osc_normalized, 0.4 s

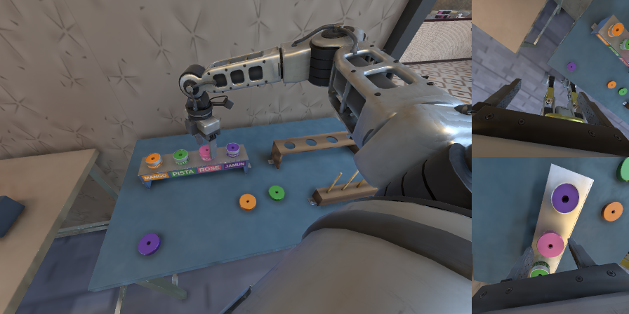R 490 -199 125, 0 0 -100, -99 -10 0, 67. L 357 188 351, 0 0 -100, 0 -100 0, 110. Base. Head -35 46. Camera 106 -46 493, 57 -40 -72, -57 -82 0

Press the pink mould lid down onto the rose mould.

[0.000, 0.000, 0.035, 0.000, 0.000, 0.000, -0.22, 0.000, 0.000, 0.000, 0.000, 0.000, 0.000, -1.00, 0.000, 0.000, 0.000, 0.000, 0.000]
